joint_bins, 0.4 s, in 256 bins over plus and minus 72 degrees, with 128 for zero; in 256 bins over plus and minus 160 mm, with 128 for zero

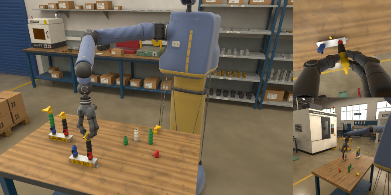R joints 89 35 -104 76 -63 -1 43, 959 -257 203, 19 11 -98, 3 99 11, 12, tips 0 -17 175, 15 18 177, -15 19 177. Torso joints 937. Camera 1694 484 867, -82 -42 -40, -46 89 1

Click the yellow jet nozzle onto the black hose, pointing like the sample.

127 128 128 127 128 128 127 0 128 132 124 128 124 126 128 125 126 128
